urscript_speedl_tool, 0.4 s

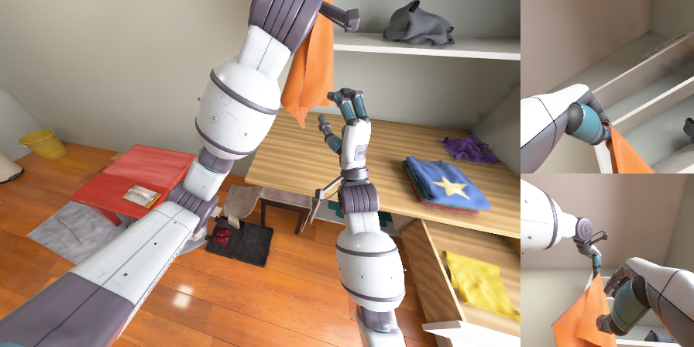R 186 218 449, -32 -22 92, 16 -97 -17, 50, tips 22 23 153, 30 93 155, 6 93 155. L 136 -32 568, 33 27 91, -9 96 -25, 0, tips 23 -50 154, 25 -68 156, 6 -56 152. Base. Head 0 46. Camera 1353, 0 72 69, 100 0 0

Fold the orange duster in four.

speedl(in_tool([0.025, -0.059, 0.023, -0.35, -0.29, 0.05]), a=5) # right
rq_move(149) # right
set_thumb([0.000, 0.000, 0.000]) # right
set_index([0.000, 0.000, 0.000]) # right
set_middle([0.000, 0.000, 0.000]) # right
speedl(in_tool([0.000, 0.000, 0.000, 0.00, 0.00, 0.00]), a=5) # left
rq_move(255) # left
set_thumb([0.000, 0.000, 0.000]) # left
set_index([0.000, 0.000, 0.000]) # left
set_middle([0.000, 0.000, 0.000]) # left
set_base([0.000, 0.000, 0.000])
set_head([0.00, 0.00])
